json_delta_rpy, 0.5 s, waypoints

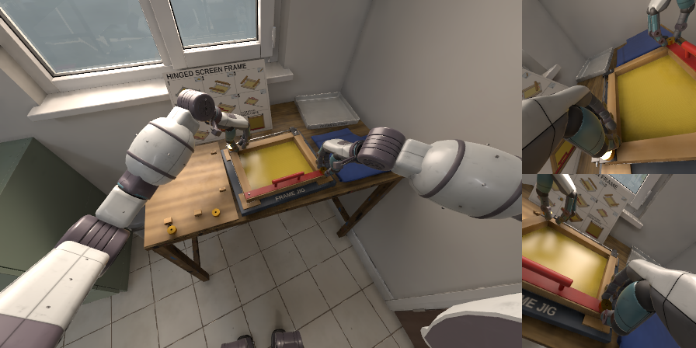R 585 -307 79, 1 1 -100, 100 9 2, 13, tips 22 42 152, 36 81 155, 9 71 153. L 754 4 77, 0 1 -100, -53 85 1, 12, tips 30 -42 154, 34 -74 154, 9 -75 155. Base. Head -8 54. Camera 184 -11 641, 59 -8 -80, -13 -99 0

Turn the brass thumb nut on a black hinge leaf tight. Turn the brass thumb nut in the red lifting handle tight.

{"right": {"position": {"x": 0.9, "y": 0.7, "z": 0.1}, "rotation": {"roll": -0.4, "pitch": 0.5, "yaw": -1.4}, "grip": 0.10, "thumb": {"thumb_x": 0.1, "thumb_y": -0.9, "thumb_z": 0.0}, "index": {"index_x": -0.4, "index_y": 0.0, "index_z": 0.1}, "middle": {"middle_x": 0.0, "middle_y": -0.5, "middle_z": -0.5}}, "left": {"position": {"x": 2.3, "y": 1.8, "z": -1.1}, "rotation": {"roll": 0.0, "pitch": -0.5, "yaw": -0.7}, "grip": 0.14, "thumb": {"thumb_x": -28.1, "thumb_y": 4.6, "thumb_z": -3.4}, "index": {"index_x": 0.1, "index_y": -0.2, "index_z": 0.1}, "middle": {"middle_x": 0.0, "middle_y": -0.1, "middle_z": 0.1}}, "base": {"forward": 0.0, "left": 0.1, "turn_left": 0.0}, "head": {"pan": 0.1, "tilt": 0.0}}
